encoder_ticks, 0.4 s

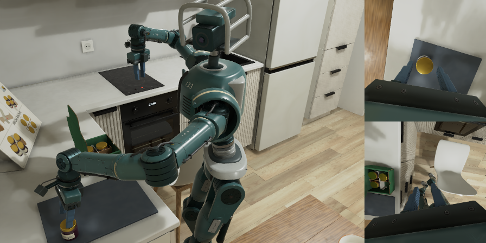R joints 121 69 -93 121 -66 107 -89, 339 -289 303, 1 0 -100, -59 -81 0, 30. L joints 95 61 -107 90 -99 71 -116, 528 393 94, 20 12 -97, 53 -85 0, 60. Torso joints 475. Base. Camera 179 1115 839, -3 -87 -49, -100 3 0
3430,2837,995,3426,1294,3262,1034,30,3132,2737,831,3067,916,2857,723,60,475,0,0,2048

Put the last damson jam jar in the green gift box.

3429,2838,994,3427,1293,3261,1034,30,3109,2729,808,3066,899,2818,742,64,476,0,0,2048
